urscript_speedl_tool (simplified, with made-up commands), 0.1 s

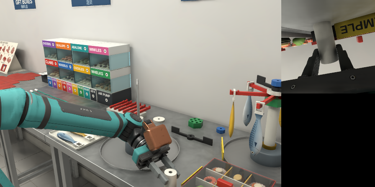R 73 469 647, 55 37 -75, 80 1 60, 35. Base. Camera 528, -1 31 95, 100 3 0

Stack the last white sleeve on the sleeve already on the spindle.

speedl(in_tool([-0.057, 0.003, -0.032, 0.00, 0.00, 0.00]), a=5)
rq_move(197)
set_base([0.000, 0.000, 0.00])
